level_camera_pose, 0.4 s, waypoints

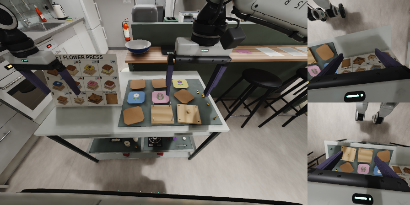R 121 251 275, 0 100 0, -100 0 4, 128. L -407 307 338, 0 100 0, -100 0 4, 128. Base. Head 2 48. Camera 539, 0 75 66, 100 0 0
R530563319500600500400500504128 L398577335500600500400500504128 B500500500 E500500

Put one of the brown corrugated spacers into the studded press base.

B555500512
